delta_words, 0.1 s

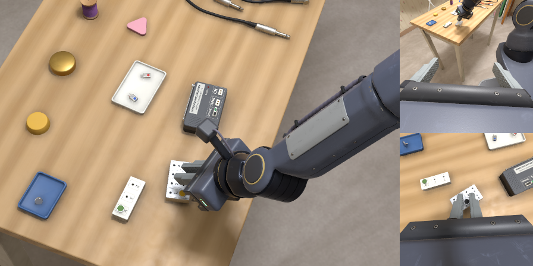R 35 997 460, -52 78 35, 56 0 83, 12. L 204 818 -63, -20 46 87, 98 9 17, 110. Camera 1045, 5 88 47, 100 -6 0

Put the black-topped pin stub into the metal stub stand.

R left 4 down 1 away 3 close 3 L right 0
